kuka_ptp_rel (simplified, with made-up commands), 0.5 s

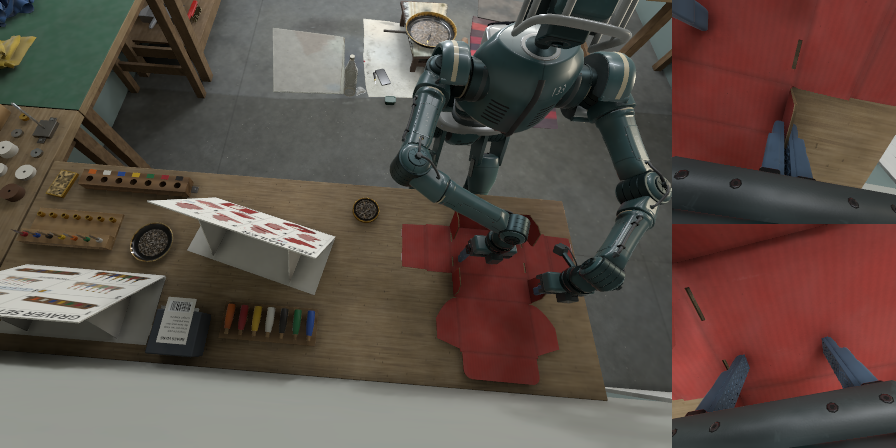R joints 90 20 -100 88 -95 78 -111, 494 -48 15, 9 0 -100, -1 100 0, 86. L joints 81 16 -76 60 76 -94 41, 586 108 50, 2 -1 -100, 2 100 -1, 3. Torso joints 303. Base. Camera 773 -484 906, -38 -1 -93, -7 100 2

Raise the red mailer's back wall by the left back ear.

R: PTP_REL {A1 0.02, A2 0.06, A3 -0.01, A4 0.10, A5 -0.02, A6 -0.02, A7 0.04}
R: GRIP(85.8)
L: PTP_REL {A1 -0.53, A2 4.18, A3 1.75, A4 10.45, A5 2.88, A6 -5.35, A7 6.15}
L: GRIP(4.2)
